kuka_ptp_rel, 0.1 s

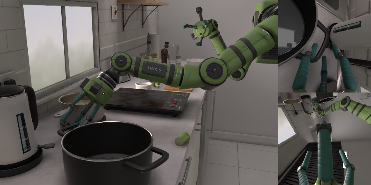R joints 14 19 9 137 -85 79 -47, 380 -67 334, 24 97 -7, -92 20 -35, 102. L joints 46 33 -6 54 0 -64 -59, 645 586 109, 46 55 -69, 54 44 72, 47. Torso joints 843. Camera 229 1280 422, 28 -92 -27, -96 -29 0

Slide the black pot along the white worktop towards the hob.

L: PTP_REL {A1 0.78, A2 -0.19, A3 -0.21, A4 -1.77, A5 -0.19, A6 1.09, A7 -0.07}
L: GRIP(38.6)
